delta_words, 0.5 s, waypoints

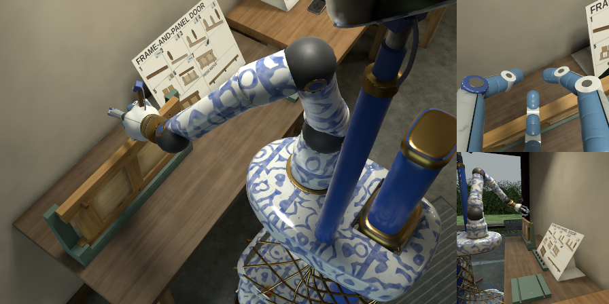R -260 893 734, -58 50 64, 75 64 18, 28, tips 0 -22 146, 19 11 146, -19 11 147. Base. Camera 1242, 0 82 57, 100 0 0

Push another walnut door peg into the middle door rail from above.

R right 8 up 2 away 1 tipaway 0 close 1t500500500i500500500m500500500 B459481501
